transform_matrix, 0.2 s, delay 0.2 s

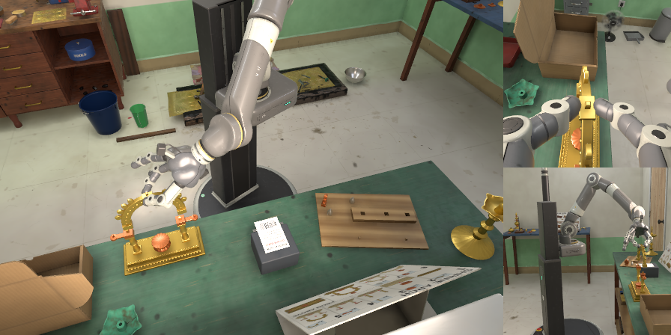R 317 -563 288, -34 -74 -58, -92 38 4, 12, tips 0 -19 175, 30 95 176, 0 16 177, -30 95 176. Base. Camera 911 -705 960, -53 44 -72, 64 77 -1
matrix: -0.191 -0.923 -0.335 0.317 -0.547 0.384 -0.744 -0.563 0.815 0.041 -0.577 0.288; gripper: 0.012; thumb: 0.000 -0.019 0.175; index: 0.030 0.095 0.176; middle: 0.000 0.016 0.177; ring: -0.030 0.095 0.176
base: 0.000 0.000 0.000

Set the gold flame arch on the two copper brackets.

matrix: -0.218 -0.902 -0.374 0.310 -0.535 0.430 -0.727 -0.574 0.816 0.042 -0.576 0.272; gripper: 0.000; thumb: 0.000 -0.001 0.167; middle: 0.000 -0.012 0.164
